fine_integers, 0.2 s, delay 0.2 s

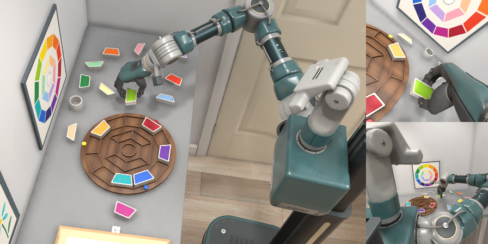R 581 -206 70, -1 1 -100, 99 15 -1, 30, tips 15 23 124, 24 67 125, 7 68 125, -10 41 57, -22 41 52. Base. Camera 359 693 1181, 2 -60 -80, -98 -19 11
58140,-20562,7014,-20399,-23738,39,2963,1501,2268,12423,2435,6687,12549,675,6776,12517,-1000,4122,5707,-2154,4090,5156,0,0,0

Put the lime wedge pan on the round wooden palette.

60596,-9017,7126,-17589,-25867,-37,1483,1705,4176,11950,2282,5634,12270,625,5910,12237,-1052,4165,5681,-2128,4120,5074,15,18,-2
